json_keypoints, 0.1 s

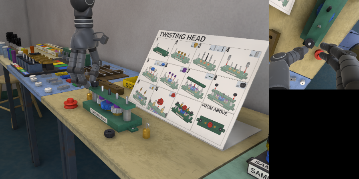R 569 134 100, 1 -1 -100, -83 -56 0, 31, tips 0 -28 177, 15 26 178, -15 26 178. Base. Camera 316 -657 334, 46 83 -31, 87 -48 0
{"arm": {"points": [568.2, 135.4, 220.3, 590.0, 148.5, 100.3, 547.6, 119.7, 100.4], "thumb": [0.0, -27.8, 176.6], "index": [15.2, 25.8, 178.2], "middle": [-15.2, 26.2, 177.6]}, "base": [0.0, 0.0, 0.000]}

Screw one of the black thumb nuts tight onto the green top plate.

{"arm": {"points": [591.5, 129.7, 219.0, 616.0, 143.9, 99.0, 568.8, 112.5, 99.0], "thumb": [0.0, -33.3, 178.3], "index": [15.2, 25.7, 178.2], "middle": [-15.2, 26.3, 177.5]}}
